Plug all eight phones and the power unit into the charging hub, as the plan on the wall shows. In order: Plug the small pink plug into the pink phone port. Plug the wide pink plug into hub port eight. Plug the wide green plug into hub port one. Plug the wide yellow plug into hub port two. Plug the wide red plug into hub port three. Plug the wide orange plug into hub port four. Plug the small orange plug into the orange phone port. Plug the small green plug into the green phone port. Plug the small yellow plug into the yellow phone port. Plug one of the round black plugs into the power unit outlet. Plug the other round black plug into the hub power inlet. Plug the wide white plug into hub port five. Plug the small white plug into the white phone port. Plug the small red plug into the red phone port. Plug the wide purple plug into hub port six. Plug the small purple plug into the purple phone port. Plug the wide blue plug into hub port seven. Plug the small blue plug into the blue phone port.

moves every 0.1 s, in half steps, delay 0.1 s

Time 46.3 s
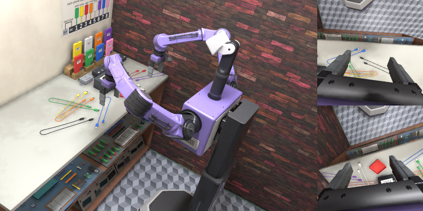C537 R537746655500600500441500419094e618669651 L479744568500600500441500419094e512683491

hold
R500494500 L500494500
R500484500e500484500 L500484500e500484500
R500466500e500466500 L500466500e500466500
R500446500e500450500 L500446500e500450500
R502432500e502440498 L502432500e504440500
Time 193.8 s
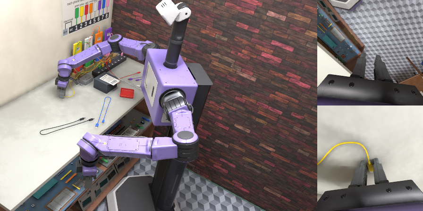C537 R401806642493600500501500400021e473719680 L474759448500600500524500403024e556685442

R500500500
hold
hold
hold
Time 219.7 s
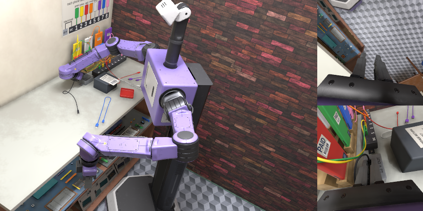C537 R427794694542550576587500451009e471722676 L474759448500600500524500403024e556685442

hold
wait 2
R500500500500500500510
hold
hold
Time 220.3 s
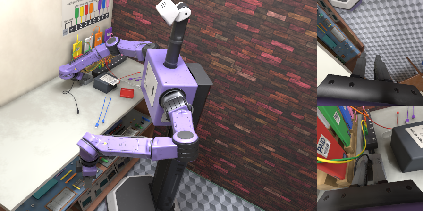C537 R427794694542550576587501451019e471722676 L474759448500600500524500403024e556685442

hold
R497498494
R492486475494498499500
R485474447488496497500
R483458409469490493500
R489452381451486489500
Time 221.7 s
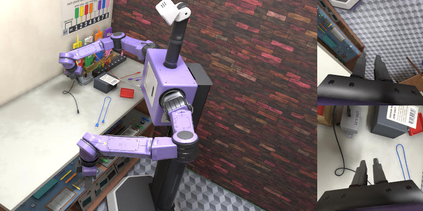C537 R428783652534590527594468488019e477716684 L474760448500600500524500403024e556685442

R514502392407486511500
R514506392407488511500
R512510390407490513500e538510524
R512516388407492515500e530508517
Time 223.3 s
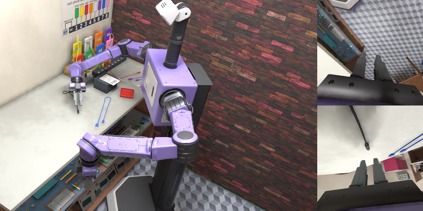C537 R433793610523565428595499530019e488728689 L474760448500600500524500403024e556686442

R500556500
R500552500
R500540502
R500526500
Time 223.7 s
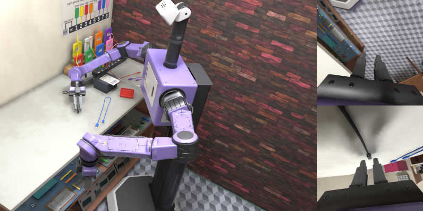C537 R432801610523566428595500530019e487731687 L474760448500600500524500403024e556686442

hold
R500506500
hold
R500502500500500500481
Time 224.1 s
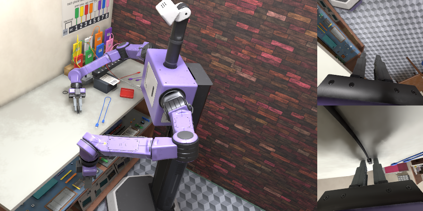C537 R432804610523566428595500530019e487732686 L474760448500600500524500403024e556686442

R500500500
hold
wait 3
R497474510
R496444524502500502500
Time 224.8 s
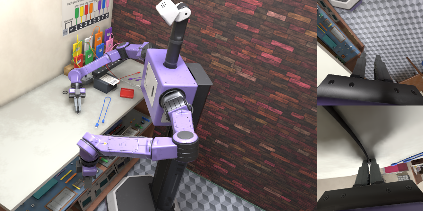C537 R432804610523566428595500530009e487732686 L474760448500600500524500403024e556686442

R494408547507498511500
R496386567516494521500
R502380588529492533500
R510388606540488542500
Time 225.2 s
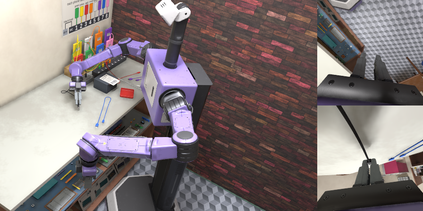C537 R431793616520569430595504531009e489724692 L474760448500600500524500403024e556685442

R517404621549486550500
R522420630555484551500
R525436638561482552500
R526448644563480552500
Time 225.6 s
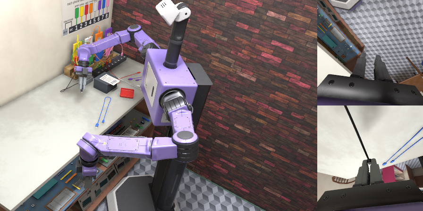C537 R433777633504586450590519539009e501704701 L474760448500600500524500403024e556685442

R526460648565478550500e601384505
R524468650565476548500e600392495
R524478652565476546500e593398483
R523486655562474542500e584408476
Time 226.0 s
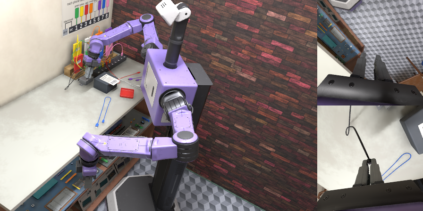C537 R437770656482596480578526557009e516686703 L474760448500600500524500403024e556686442

R525498656560474539500e574424473
R527510654558474535500e564444476
R532522648553476529500e552464481
R537534639549480526500e545486490
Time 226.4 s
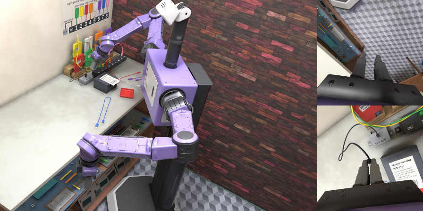C537 R441769680461592508564520574009e529673699 L474760448500600500524500403024e556685442

R541548631542482522500
R538560623538484519500
R519576617534484515500
R498588609529486511500
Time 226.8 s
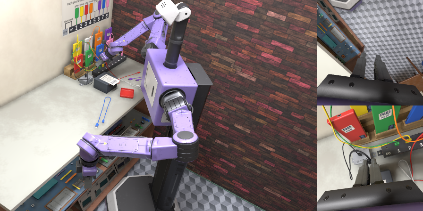C537 R446775702448582524553509584009e536673698 L474760448500600500524500403024e556685442

R476584587
R466570564
R469544537
hold
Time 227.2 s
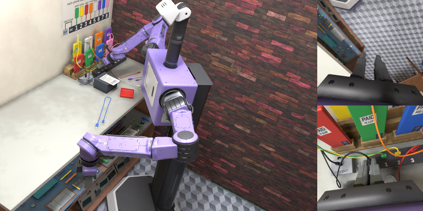C537 R444787716442576530548501588009e534685703 L474759448500600500524500403024e556686442

hold
hold
hold
hold
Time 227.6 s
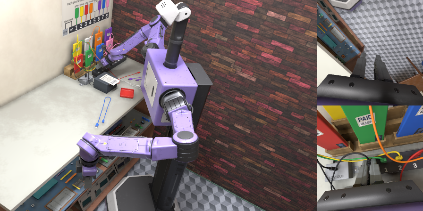C537 R442790719442576531548500588009e532687703 L474760448500600500524500403024e556685442

R498506500502500500500
R498510500
R500514500
R500516500
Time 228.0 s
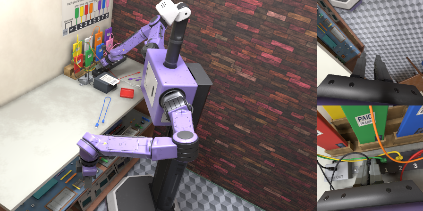C537 R442791719442575532548500588009e531688704 L474760448500600500524500403024e556685442

R500518500
R500520500
R500520500
R500522500
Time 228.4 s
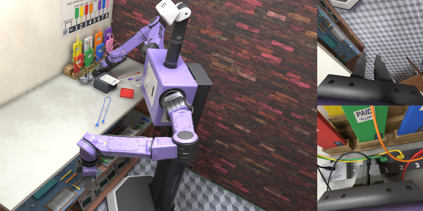C537 R442793719442575532548499588009e531690704 L474760448500600500524500403024e556685442

R500526502
R500528502
hold
hold
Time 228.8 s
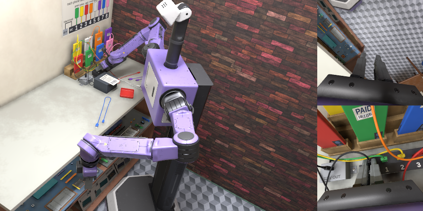C537 R442795719441574533548499588009e530692704 L475760447500600500524500403024e556685442

R500512500e486494499
R500506500e490492499
hold
hold
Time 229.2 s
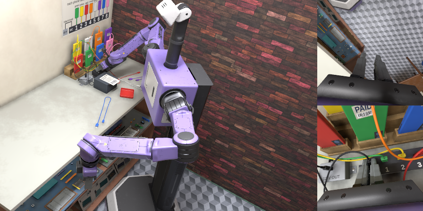C537 R442795719441574533548499588009e530691704 L474760447500600500524500403024e556686442

hold
hold
hold
R498502502500500500500
hold
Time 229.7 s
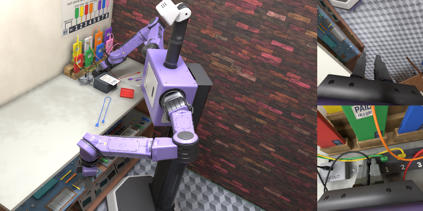C537 R442795719442575532548499588009e529691704 L474760447500600500524500403024e556686442

hold
hold
R500500500
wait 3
R500500500500500500510
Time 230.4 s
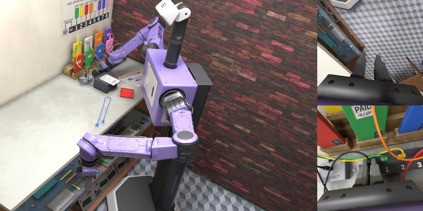C537 R442795719442575532548499588009e530691704 L474760448500600500524500403024e556686442

hold
hold
R509490493500500498500
R526470481500500496500
